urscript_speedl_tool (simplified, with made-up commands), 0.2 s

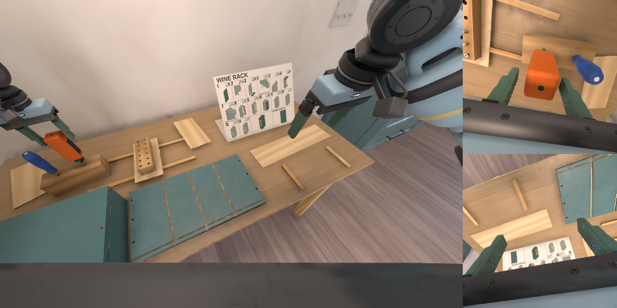R 197 237 284, -6 99 16, -94 -1 -35, 110. L -574 355 365, 0 100 1, -89 0 -46, 64. Base. Head 0 50. Camera 564, 0 77 64, 100 0 0

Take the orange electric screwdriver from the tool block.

right: speedl(in_tool([0.000, 0.000, 0.000, 0.00, 0.00, 0.00]), a=5)
right: rq_move(0)
left: speedl(in_tool([0.001, 0.000, 0.118, 0.00, 0.00, 0.00]), a=5)
left: rq_move(108)
set_base([0.000, 0.000, 0.00])
set_head([0.00, 0.00])
